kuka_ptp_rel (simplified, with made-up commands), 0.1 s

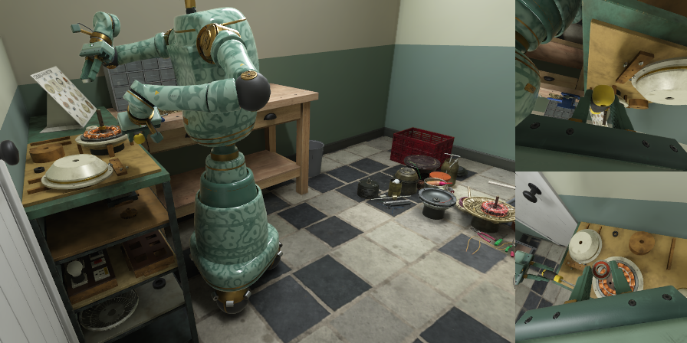R joints 85 32 -60 129 99 -109 -89, 456 -42 1106, 50 40 -77, 55 -83 -8, 33. L joints 26 72 -32 126 122 -66 -35, 368 203 939, 7 -73 -68, 100 8 1, 32. Torso joints 311. Base. Camera 487 1223 1237, -42 -80 -42, -87 49 -5

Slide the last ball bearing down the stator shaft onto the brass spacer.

R: PTP_REL {A1 -1.57, A2 0.39, A3 -0.89, A4 0.70, A5 -1.71, A6 -0.16, A7 0.23}
R: GRIP(0.0)
L: PTP_REL {A1 1.15, A2 -1.22, A3 -1.93, A4 0.85, A5 -3.62, A6 -2.22, A7 3.72}
L: GRIP(22.8)
